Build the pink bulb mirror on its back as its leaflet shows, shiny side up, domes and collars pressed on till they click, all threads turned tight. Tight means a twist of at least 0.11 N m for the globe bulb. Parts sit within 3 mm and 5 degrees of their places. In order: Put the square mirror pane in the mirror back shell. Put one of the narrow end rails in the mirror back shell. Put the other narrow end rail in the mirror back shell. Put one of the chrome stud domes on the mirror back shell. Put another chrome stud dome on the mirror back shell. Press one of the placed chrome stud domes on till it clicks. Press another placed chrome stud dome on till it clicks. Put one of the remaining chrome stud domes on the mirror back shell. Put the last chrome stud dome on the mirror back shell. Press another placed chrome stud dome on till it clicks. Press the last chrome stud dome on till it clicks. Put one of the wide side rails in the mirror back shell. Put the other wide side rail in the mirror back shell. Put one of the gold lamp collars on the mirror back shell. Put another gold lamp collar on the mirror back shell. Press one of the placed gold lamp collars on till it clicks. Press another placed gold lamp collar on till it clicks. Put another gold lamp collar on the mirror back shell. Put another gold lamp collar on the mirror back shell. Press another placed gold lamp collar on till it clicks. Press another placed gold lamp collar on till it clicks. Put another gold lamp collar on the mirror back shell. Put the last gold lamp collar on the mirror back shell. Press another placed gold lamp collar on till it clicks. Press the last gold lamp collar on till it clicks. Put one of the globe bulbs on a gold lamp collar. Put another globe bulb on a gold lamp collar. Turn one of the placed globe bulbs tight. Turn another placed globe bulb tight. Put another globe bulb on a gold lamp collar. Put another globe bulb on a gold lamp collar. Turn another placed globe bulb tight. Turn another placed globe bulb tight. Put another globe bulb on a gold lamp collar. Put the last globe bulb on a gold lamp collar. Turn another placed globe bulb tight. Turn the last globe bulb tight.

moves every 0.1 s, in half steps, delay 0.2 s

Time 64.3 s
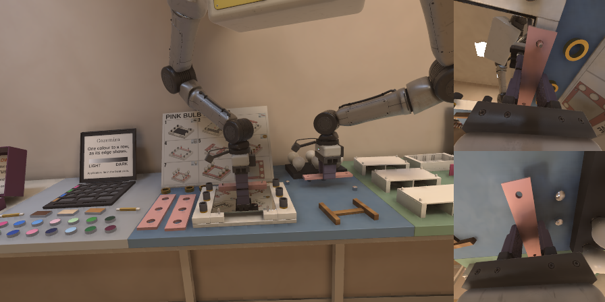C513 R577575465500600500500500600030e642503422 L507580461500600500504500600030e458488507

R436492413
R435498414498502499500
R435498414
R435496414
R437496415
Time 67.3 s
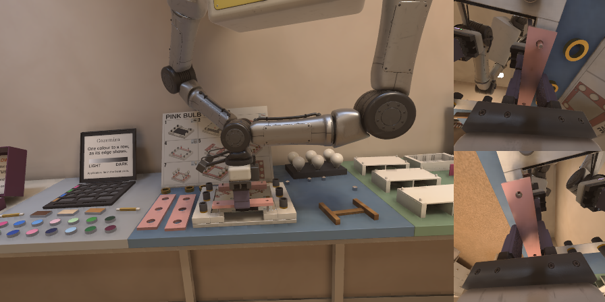C513 R505575414500600500505500600030e585520401 L507580461500600500504500600030e458488507

R500510500
R500514500
R500516500
R500514500
R500510500
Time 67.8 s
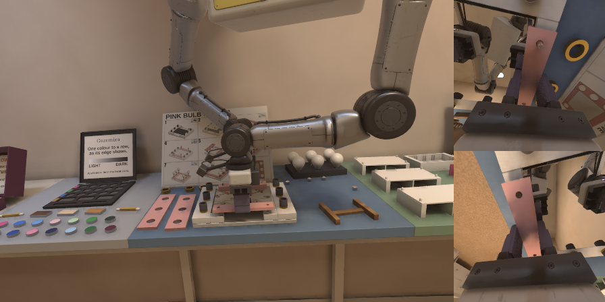C513 R506578414500600500505500600030e585520401 L507580461500600500504500600030e458488507

R500506500
hold
hold
R500502500500500500510 L500502500500500500510
R500502500500500500509 L500502500500500500509
hold
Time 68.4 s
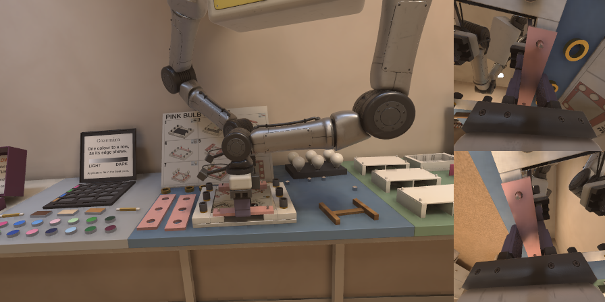C513 R505580414500600500505500600030e585520401 L507580461500600500504500600030e458488507

hold
hold
hold
R502492501
R502474501
R513458506500502500494e518500508
